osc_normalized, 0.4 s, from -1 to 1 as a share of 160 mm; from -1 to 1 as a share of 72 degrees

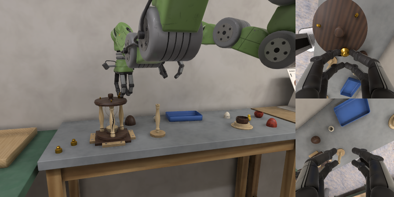R 543 -195 262, 0 0 -100, -80 -60 0, 37, tips 18 -27 147, 18 26 147, -18 26 147, -18 -26 147. L 610 23 188, 0 0 -100, 99 -14 0, 18, tips 19 17 147, 18 -17 146, -18 -6 143, -18 6 143. Base. Camera -131 440 334, 79 -58 -20, -60 -80 -1

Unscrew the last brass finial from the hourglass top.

[0.000, 0.000, 0.000, 0.000, 0.000, 0.000, 0.41, 0.000, 0.000, 0.000, 0.000, 0.000, 0.000, 0.000, 0.000, 0.000, 0.000, 0.000, 0.000, 0.085, 0.030, 0.001, -0.002, -0.002, 0.691, 0.95, 0.000, 0.000, 0.000, 0.000, 0.000, 0.000, 0.000, 0.000, 0.000, 0.000, 0.000, 0.000, 0.000, 0.000, 0.000]
